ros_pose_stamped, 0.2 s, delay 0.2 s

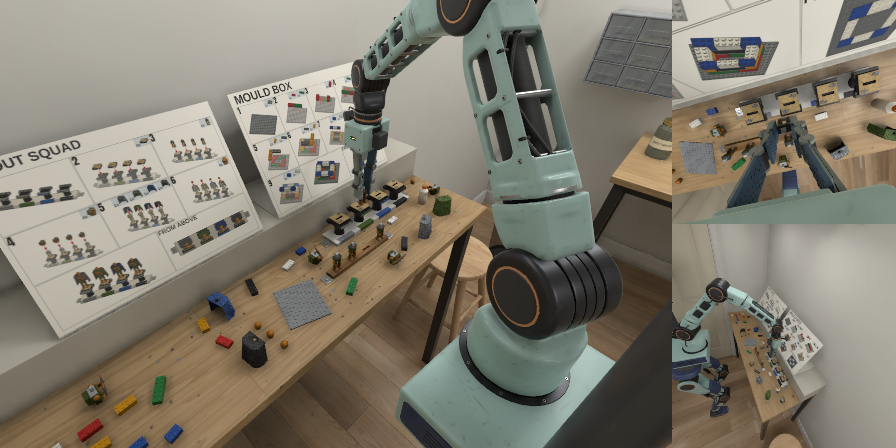R 532 -178 132, -1 1 -100, 10 -100 -1, 22. Base. Camera -35 394 635, 60 -51 -61, -64 -77 1
pose: {position: {x: 0.5317, y: -0.1785, z: 0.1320}, orientation: {x: -0.999, y: -0.048, z: 0.004, w: 0.005}}
gripper: {position: 0.0219}
base: {forward: 0.0000, left: 0.0000, turn_left: 0.000}

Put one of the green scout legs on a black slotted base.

pose: {position: {x: 0.5527, y: -0.1923, z: 0.1337}, orientation: {x: -0.999, y: -0.048, z: 0.000, w: 0.005}}
gripper: {position: 0.0137}
base: {forward: -0.0001, left: 0.0000, turn_left: 0.000}
